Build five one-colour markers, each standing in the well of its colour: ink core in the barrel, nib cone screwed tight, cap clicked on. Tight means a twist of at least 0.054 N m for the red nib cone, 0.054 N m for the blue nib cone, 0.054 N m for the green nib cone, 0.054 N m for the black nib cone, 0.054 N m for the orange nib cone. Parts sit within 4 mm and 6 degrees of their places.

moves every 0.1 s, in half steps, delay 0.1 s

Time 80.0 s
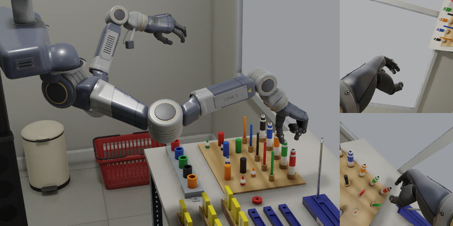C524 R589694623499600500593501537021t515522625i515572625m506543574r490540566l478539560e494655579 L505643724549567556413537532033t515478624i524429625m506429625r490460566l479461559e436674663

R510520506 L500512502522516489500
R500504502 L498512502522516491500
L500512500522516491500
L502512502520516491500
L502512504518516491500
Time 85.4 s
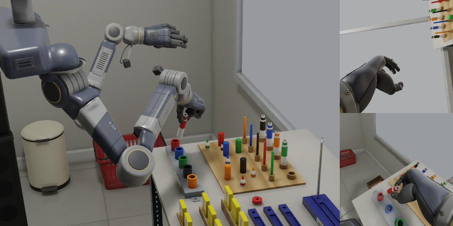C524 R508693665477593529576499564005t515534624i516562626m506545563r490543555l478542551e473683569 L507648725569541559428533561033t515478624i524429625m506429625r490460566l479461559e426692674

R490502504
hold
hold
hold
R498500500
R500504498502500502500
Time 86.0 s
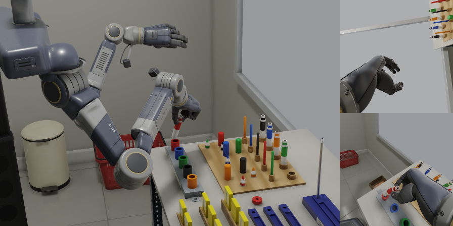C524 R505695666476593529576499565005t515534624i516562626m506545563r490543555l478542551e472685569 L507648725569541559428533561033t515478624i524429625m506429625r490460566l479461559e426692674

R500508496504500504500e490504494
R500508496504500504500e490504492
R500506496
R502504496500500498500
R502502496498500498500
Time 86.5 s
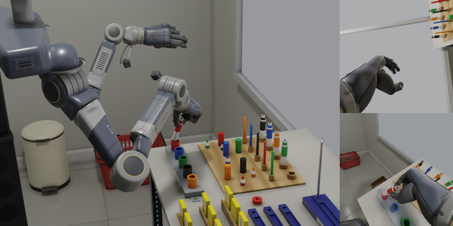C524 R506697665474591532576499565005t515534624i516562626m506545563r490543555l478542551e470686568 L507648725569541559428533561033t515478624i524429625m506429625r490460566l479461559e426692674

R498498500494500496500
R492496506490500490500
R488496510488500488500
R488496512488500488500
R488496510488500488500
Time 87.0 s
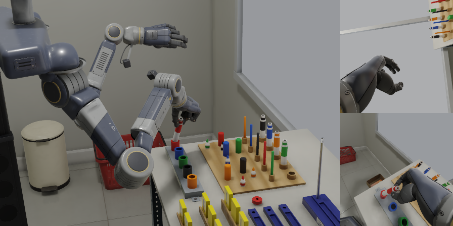C524 R505697666480595524576499565005t515534624i516562626m506545563r490543555l478542551e473684569 L507648725569541559428533561033t515478624i524429625m506429625r490460566l479461559e426692674

R488496510488500488500
R488498510490500490500
R488500510490500490500
R488504510490500490500
R490506510490500492500
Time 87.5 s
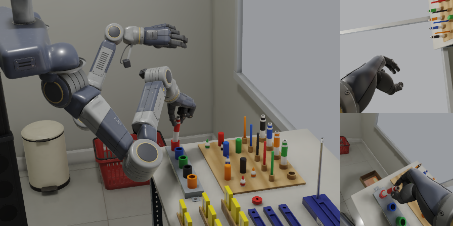C524 R503697668490599514576499565005t515534624i516562626m506545563r490543555l478542551e478680572 L507648725569541559428533561033t515478624i524429625m506429625r490460566l479461559e426692674

R490504508492500492500
R490504508492500492500
R490506508492500494500e516488512
R490506508494500494500
R492506506494500494500
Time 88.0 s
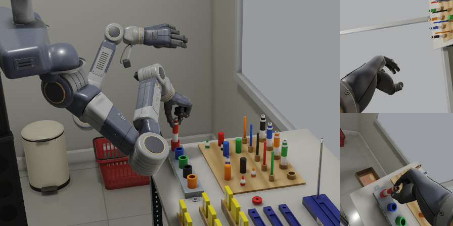C524 R502699670496600506576499565005t515534624i516562626m506545563r490543555l478542551e482678576 L507648725569541559428533561033t515478624i524429625m506429625r490460566l479461559e426692674

R492508506496498496500
R494510504496500496500
R496510502
R496510502t502511496
R498510500
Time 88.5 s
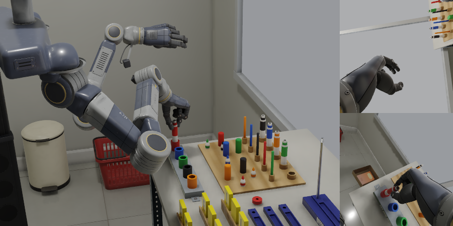C524 R501701671500600502575499566005t515534624i516562626m506545563r490543555l478542551e484677578 L507648725569541559428533561033t515478624i524429625m506429625r490460566l479461559e426692674

R498510500
R496510500
hold
R498500500
hold
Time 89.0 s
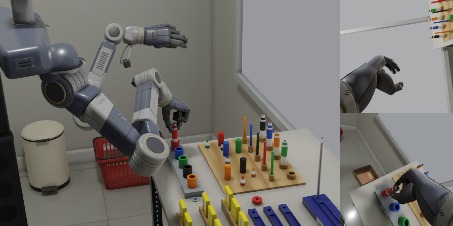C524 R501704671500600502575499566005t516534624i516562626m506545563r490543555l478542551e482679578 L507648725569541559428533561033t515478624i524429625m506429625r490460566l479461559e426692674

hold
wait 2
Rt500506498i500493498
R498498502500502500500t500501500i500499500
Rt500499500i500501500
R496494500500502500500t500498500i500503500
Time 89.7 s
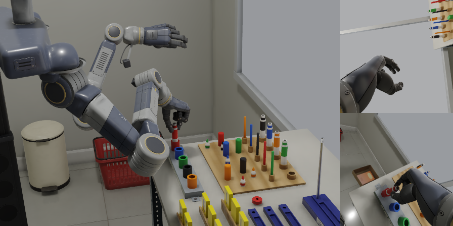C524 R501704671500600502576499565006t516533624i515562626m506545563r490543555l478542551e482679578 L507648725569541559428533561033t515478624i524429625m506429625r490460566l479461559e426692674

R496474500t500497500i500504500
R500456500t500493500i500507500m500500502r500499502l500499501
R518456501500502500500t500491500i500508500m500498504r500498504l500499504
R540466503498506500500t499492500m500498508r500496505l501498506e522470509
R568480504498508500500m500499507r500498506e520472507
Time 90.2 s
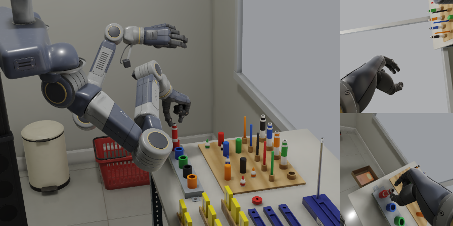C524 R503697671500600502577499564016t516526624i515570626m506544565r490542557l478541552e485676580 L507648725569541559428533561033t515478624i524429625m506429625r490460566l479461559e426692674

R592490503500510500500m500500506r500500503l500500502e516478510
R600496503500512500500r500500502l500500502e514482514
R602498503500512498500r500500502e517480518
R602502503500512498500l501499502e517480522
R600502503500512498500m500500501r500500502l500500502e517480528
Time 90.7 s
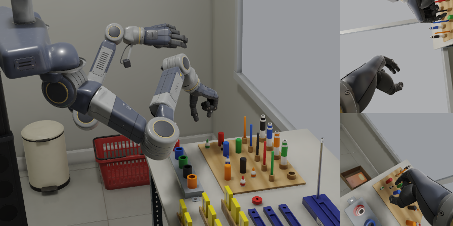C524 R528694671499600501583500556022t515521624i515573626m507543573r490540563l478539558e491669583 L507648725569541559428533561033t515478624i524429625m506429625r490460566l479461559e426692674

R602504503500512498500r500500502l500500501e519478533
R602504503500514498500e519478539
R602504505500514498500e517476544
R600506505498512498500e518472554
R600508503498512498500e516470562
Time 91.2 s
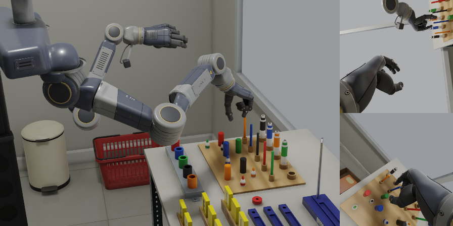C524 R557695672499600501589501546022t515521624i515573626m507543574r490540566l478539559e496662593 L507648725569541559428533561033t515478624i524429625m506429625r490460566l479461559e426692674

R596510503500512496500e514470568
R576512504500510496500
R552512502
R528506501500504498500
R508502500
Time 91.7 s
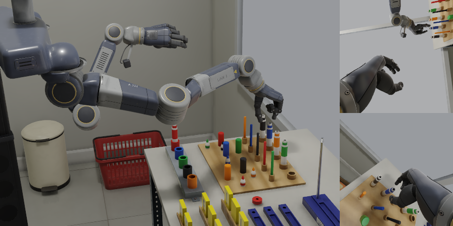C524 R580698673499600500593501538022t515521624i515573626m507543574r490540566l478539559e499655609 L507648725569541559428533561033t515478624i524429625m506429625r490460566l479461559e426692674

hold
hold
hold
hold
R496510500t500504500i500494500
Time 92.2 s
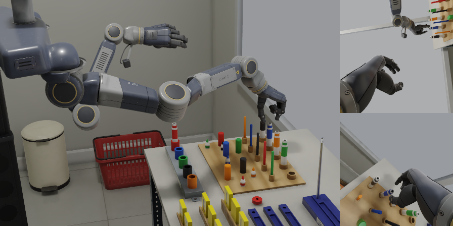C524 R582699673500600500593500536022t515521624i515573626m507543574r490540566l478539559e499654610 L507648725569541559428533561033t515478624i524429625m506429625r490460566l479461559e426692674

R496522498t500505500
R496530498t500505500i500493500
R496530498t500504500i500493500
R496524500t500504500i500493500
R496516500t499504500i500493500
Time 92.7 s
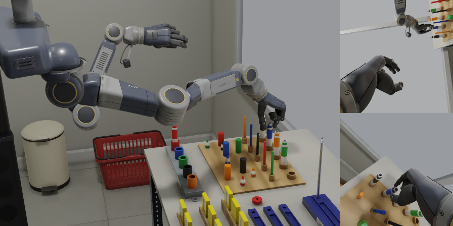C524 R582706672500600500593500536011t515527624i516564626m507543574r490540566l478539559e498657611 L507648725569541559428533561033t515478624i524429625m506429625r490460566l479461559e426692674

Rt500504500i501493500
Rt500502500
Rt501504499i501494498m500500499
Rt501509497i501491496m500500497r500500498l501500498
Rt501513496i501488495r500500497
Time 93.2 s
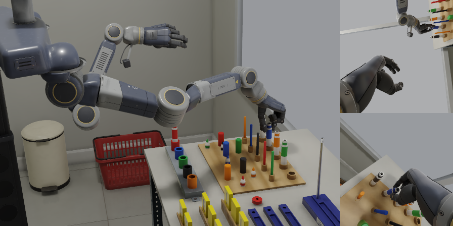C524 R582707672500600500593500536007t515529625i516558626m507543574r490540566l478539559e498658611 L507648725569541559428533561033t515478624i524429625m506429625r490460566l479461559e426692674

Ri502489496m500500497l501501497
R496494500i502488496m500500497r500500497
R496468500m500500497r500500497l500500498
R494436500m500500497r500500497l500500498
R486412498500498500500
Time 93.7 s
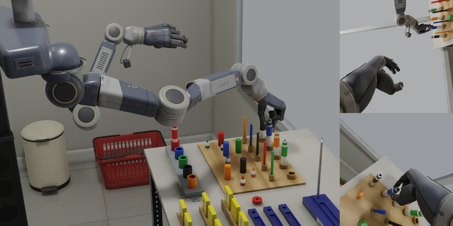C524 R582703672500600500593500536006t515530624i516558626m507543569r491540561l479540555e498658610 L507648725569541559428533561033t515478624i524429625m506429625r490460566l479461559e426692674

R476400493502496500500m500500497r500500497l500501498e509462472
R454406485506494502500
R431424478508492506500m500500497r499501498l500501498
R411454473512488508500
R399484471514486508500e480540421
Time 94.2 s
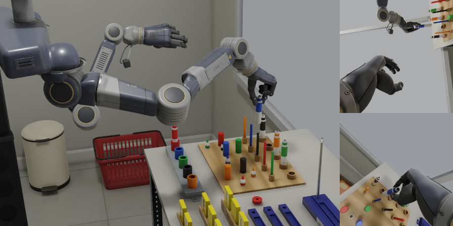C524 R570680669498600505591499542006t515530624i516558626m507544565r490540558l479541552e499652599 L507648725569541559428533561033t515478624i524429625m506429625r490460566l479461559e426692674

R397508469514486508500m500501498r500501499l500501499e470550423
R397522469512486508500e462556431
R395526469512486510500
R395528469512484510500r500501499l500500499
R397528471514484510500
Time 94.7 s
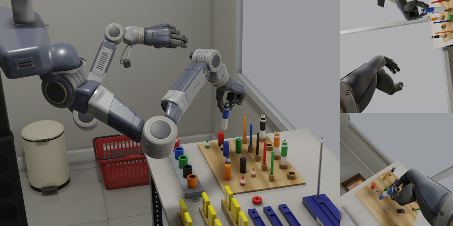C524 R541683660491598517585499553006t515530624i516558626m507545563r490541557l478542551e490666578 L507648725569541559428533561033t515478624i524429625m506429625r490460566l479461559e426692674

R399530471512486512500e437560456
R399532471512486512500e431556460
R403532471512486510500
R421530478508488510500
R444526486506492508500
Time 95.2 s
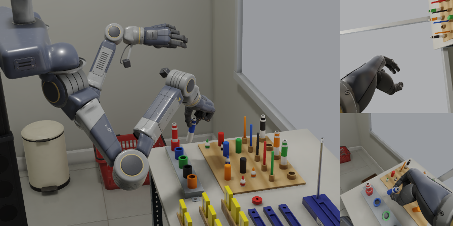C524 R514692652480594527577499563006t515530624i516558626m507545563r490542556l478542551e470683566 L507648725569541559428533561033t515478624i524429625m506429625r490460566l479461559e426692674

R468516495
R488506500
R496502500500498500500
hold
hold
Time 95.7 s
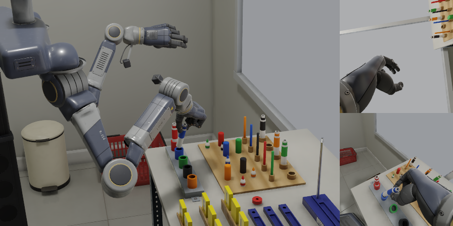C524 R509695651477593528575499566006t515530624i516558626m507545563r490542556l478542551e463689565 L507648725569541559428533561033t515478624i524429625m506429625r490460566l479461559e426691674

hold
R498498502500500504500
R498502504502498508500
R498504502504498508500
R498506500
R500506496
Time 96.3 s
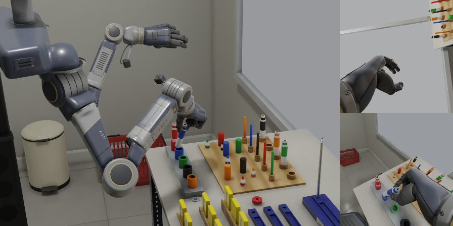C524 R509695651472592529575501566006t515530624i516558626m507545563r490542556l478542551e463689566 L507648725569541559428533561033t515478624i524429625m506429625r490460566l479461559e426692674

R500506496
R502504496
R502502496498500498500
R498498500494500496500
R492496506490500492500
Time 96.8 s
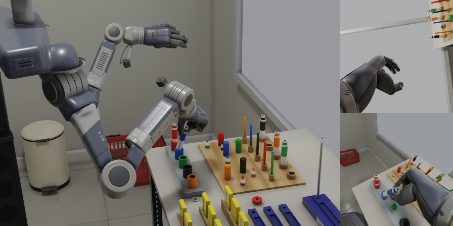C524 R510697650473592529575501566006t515530624i516558626m507545563r490542556l478542551e462690566 L507648725569541559428533561033t515478624i524429625m506429625r490460566l479461559e426692674

R488496510488500488500
R488496512488500488500e518484497
R488496510488500488500e520484497
R488496510488500488500
R488498510488500490500
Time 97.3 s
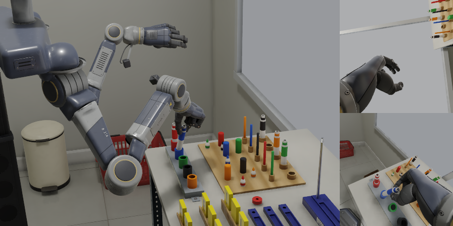C524 R508697652481596519575501566006t515530624i516558626m507545563r490542556l478542551e466687565 L507648725569541559428533561033t515478624i524429625m506429625r490460566l479461559e426692674

R488500510490500490500
R488504510490500490500
R490504510492500492500
R490506510492500492500
R490506508492500492500
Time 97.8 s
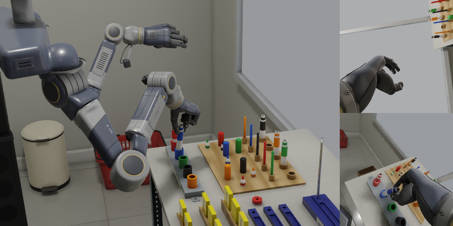C524 R506697654490599509575501566006t515530624i516558626m507545563r490542556l478542551e470685567 L507648725569541559428533561033t515478624i524429625m506429625r490460566l479461559e426692674

R490506508494500494500
R490506508494500494500
R492506506494500494500
R494508504494500496500
R494510504496500496500
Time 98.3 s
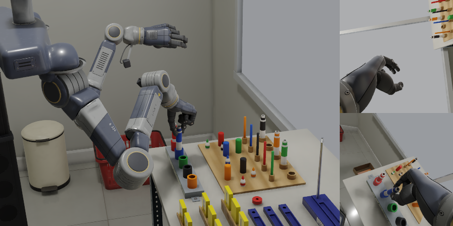C524 R505700656496600502575501566006t515530624i516558626m507545563r490542556l478542551e472684569 L507648725569541559428533561033t515478624i524429625m506429625r490460566l479461559e426692674

R496510504
R496508502
R496508500
R496510500
R498510500
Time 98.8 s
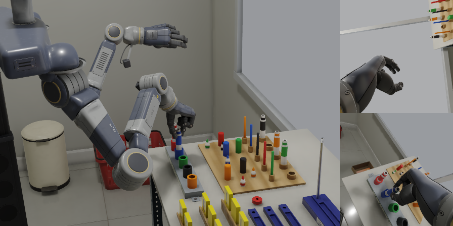C524 R504703656498600501575501566006t515530624i516558626m507545563r490542556l478542551e471685569 L507648725569541559428533561033t515478624i524429625m506429625r490460566l479461559e426692674

R498506502
hold
hold
hold
R498498500t501507498i501493498
R498498500500502500500t500501500i500499500
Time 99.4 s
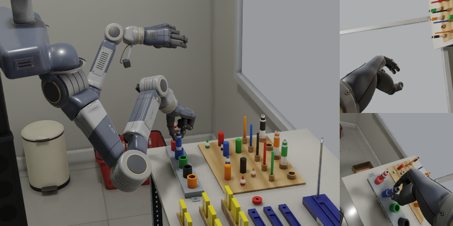C524 R504704656498600501575501566006t515530624i516558626m507545563r490542556l478542551e470686569 L507648725569541559428533561033t515478624i524429625m506429625r490460566l479461559e426692674

Rt500499500i500501500
R496494500500502500500t500497500i500502500e508492500
R496474500t500496500i500503500e520480503
R502454500t500493500i499510499m500500502r500499502l500499501
R522454497500502500500t500492500i499512499m500499505r500499504l500498504
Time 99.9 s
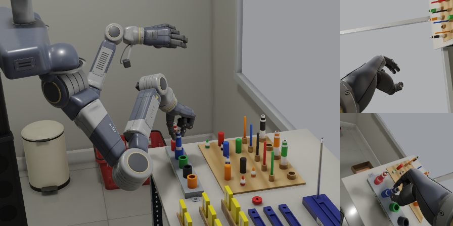C524 R504702656498600501576501564011t515527624i516561626m507545563r490542556l478542551e472684569 L507648725569541559428533561033t515478624i524429625m506429625r490460566l479461559e426692674

R546466493498506500500t500496500m500499504l501497504
R574478488498506500500i500504500m499499507r500499506l501499505
R594488483500508498500m499500506
R603494481500510498500m500500506r500500504l500500503e518476501
R605498479500508498500m500500502r500500502e522472505
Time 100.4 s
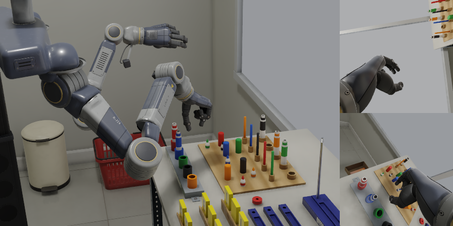C524 R520694653498600500580502561022t515521624i515572625m506543571r490540563l479540557e479678571 L507648725569541559428533561033t515478624i524429625m506429625r490460566l479461559e426692674

R603500481500508498500m500500502r500500502l500500502e522476509
R603502481500510498500e524476515
R605504481500510496500
R603506481500508496500
R603506481500508498500
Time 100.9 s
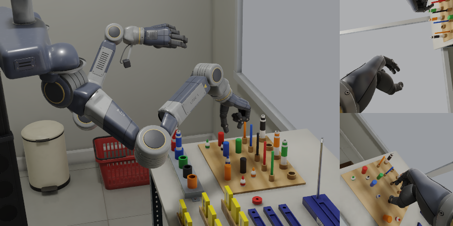C524 R551694647498600500584502553022t515521624i515572625m506543574r490540566l478539559e486670574 L507648725569541559428533561033t515478624i524429625m506429625r490460566l479461559e426692674

R603506481500510498500
R603508481500510496500
R599510481498508496500e532458551
R578514486498506496500
R554514490500506496500
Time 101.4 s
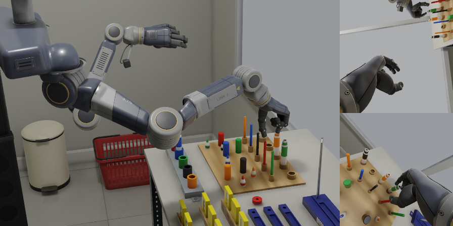C524 R580697642498600500588501547022t515521624i515572625m506543574r490540566l478539559e495661586 L507648725569541559428533561033t515478624i524429625m506429625r490460566l479461559e426692674

R528510495
R508502498
hold
hold
hold
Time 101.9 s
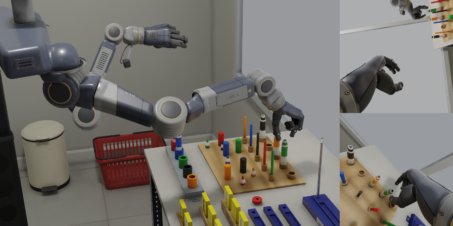C524 R588699640500600500590500544022t515521624i515572625m506543574r490540566l478539559e497658591 L507648725569541559428533561033t515478624i524429625m506429625r490460566l479461559e426692674

R498510502t500504500i500496500
R496522502t500505500
R496528500i500496500
R496528500t500504500i500495500
R496522500t500504500
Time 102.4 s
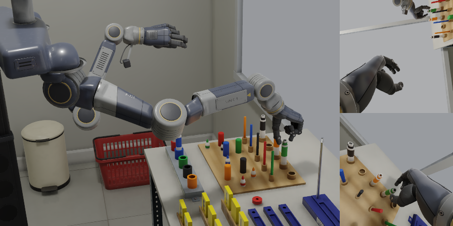C524 R588703640500600500590500544016t515525624i515569625m506543574r490540566l478539559e496660592 L507648725569541559428533561033t515478624i524429625m506429625r490460566l479461559e426692674

R496516500t500504500i500495500
Rt500504500i500495500
Rt500504500i500495500
Rt499504500i500495500
Rt499500500i500498500
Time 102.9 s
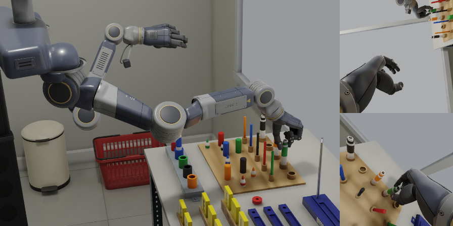C524 R588707640500600500590500544007t515531624i515562626m506543574r490540566l478539559e496662592 L507648725569541559428533561033t515478624i524429625m506429625r490460566l479461559e426692674

Rt500504499i501495499m500500499
Rt501508497i501491497m500500497r500500497l501500498
R496494500t502512496i502489496
R496468500m500500497r500500497l501501497
R494436500t501512497i502489497m500500497r500500497
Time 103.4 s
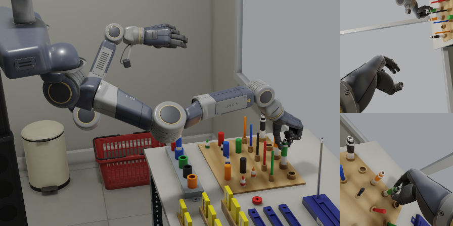C524 R588707640500600500590500544005t515532624i516560625m506543572r490540564l479540558e496662592 L507648725569541559428533561033t515478624i524429625m506429625r490460566l479461559e426692674

R484412500502500502500m500500497r500500497l500500498
R470402501504498502500m500500497r500500497l500500498e507464478
R448410498506494504500e499474460
R426428494508492506500m500500497r500501497l500501498
R406458493512492508500
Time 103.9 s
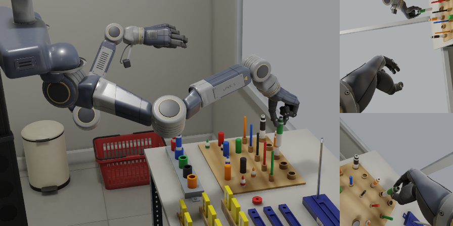C524 R582685640499600503589500546005t516532624i516560626m506544568r490540560l479540554e496655585 L507648725569541559428533561033t515478624i524429625m506429625r490460566l479461559e426692674

R394486493514490510500m500500497l500501498
R392506493514488510500m500500497r499501498l500501498
R392518495514488510500e453554453
R392524495512490510500
R392524493512490512500i501488496m500501499r500502499
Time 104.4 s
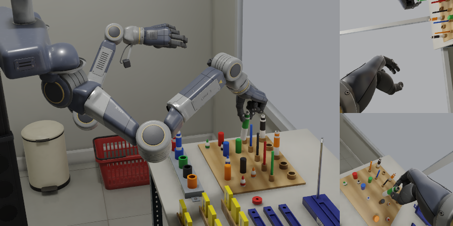C524 R554682638492599514584499554005t516532624i516560626m506544564r490542556l478542551e485667570 L507648725569541559428533561033t515478624i524429625m506429625r490460566l479461559e426692674

R392526493514488512500
R394528493514488512500e435558478
R394530495512488512500e431556482
R398530495510490510500e428556492
R418530496508492510500e436548500
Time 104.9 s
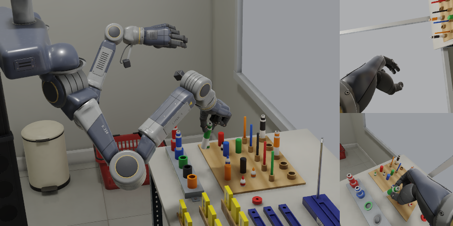C524 R525689636481595525578500562005t516532624i515560626m507545563r490543556l478542551e467684563 L507648725569541559428533561033t515478624i524429625m506429625r490460566l479461559e426692674

R442528500508494508500e450536505
R468518501
R488506500
hold
R496500502
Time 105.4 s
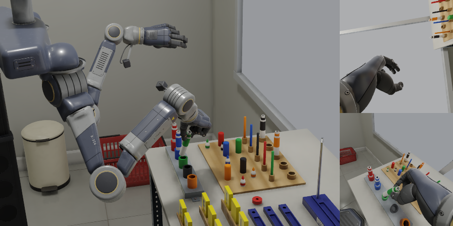C524 R511695636476593529576500565005t516532624i515560626m507545563r490543556l478542551e455692563 L507648725569541559428533561033t515478624i524429625m506429625r490460566l479461559e426692674

hold
R496500500500498500500
R498498500
hold
hold
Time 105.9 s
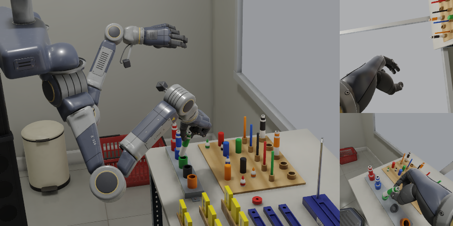C524 R511695636475592529575500566005t516532624i515560626m507545563r490543556l478542551e456692563 L507648725569541559428533561033t515478624i524429625m506429625r490460566l479461559e426692674

R498504498504502500500
R498508496506504500500
R500506494504502500500
R502504496502500500500
R502504496
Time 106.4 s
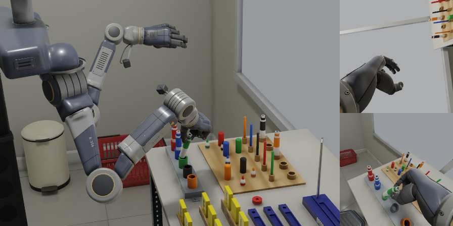C524 R512696635475591532576498565005t516532624i515560626m507545563r490543556l478542551e453694564 L507648725569541559428533561033t515478624i524429625m506429625r490460566l479461559e426692674

R502502496498500498500
R498498500494500496500
R492496506490500492500
R488496510488500488500
R488494512488500488500
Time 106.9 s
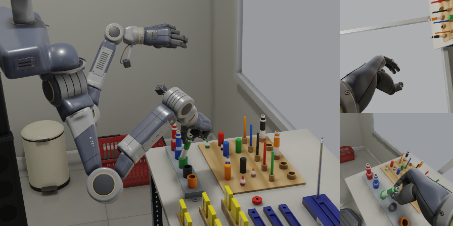C524 R512697635479594527576498565005t516532624i515560626m507545563r490543556l478542551e453694564 L507648725569541559428533561033t515478624i524429625m506429625r490460566l479461559e426692674

R488496512488500488500
R488498512488500488500
R488498510490500490500
R488500510490500490500
R488504510490500490500
